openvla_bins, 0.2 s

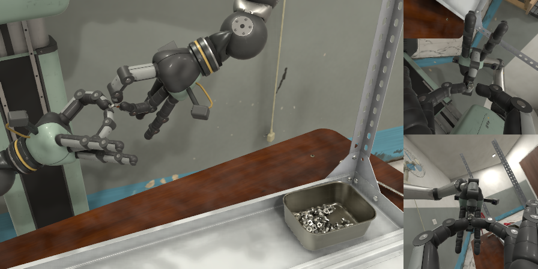R -147 -45 674, 87 -48 -5, 38 74 -56, 3, tips 0 -12 129, 23 96 135, 0 8 130, -23 96 135. L -139 -49 674, -88 47 5, -24 -35 -90, 14, tips 0 17 129, 23 -102 130, 0 -15 131, -23 -102 130. Camera 1313, 0 -84 -54

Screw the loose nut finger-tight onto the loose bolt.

128 128 128 128 128 128 0 128 128 128 128 128 128 128 128 128 128 128 128 128 128 129 203 87 122 28 128 128 128 128 127 127 128 128 128 128 127 128
